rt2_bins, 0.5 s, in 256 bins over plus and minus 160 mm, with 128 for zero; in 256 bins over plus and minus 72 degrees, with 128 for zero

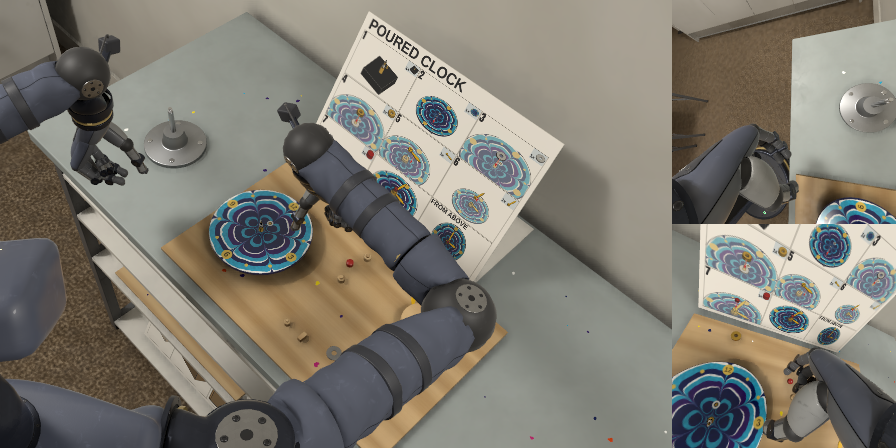R 560 -279 102, -11 30 -95, 43 -84 -32, 48, tips 15 4 124, 15 90 126, 6 43 74, -10 40 66, -21 39 59. L 599 37 147, -5 -57 -82, -7 -81 58, 32, tips 15 -23 124, 24 -70 125, 6 -70 125, -10 -41 66, -22 -39 60. Base. Camera -191 -281 1112, 60 -2 -80, 5 -100 6

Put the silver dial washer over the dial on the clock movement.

0 59 113 108 114 121 200 198 129 141 116 129 116 114 128 128 128 128 128 128 128 128 128 128 128 128 128 128 128 169 128 128 128 128 128 128 128 128 128 128 128 128 128 128 128 128 128 128
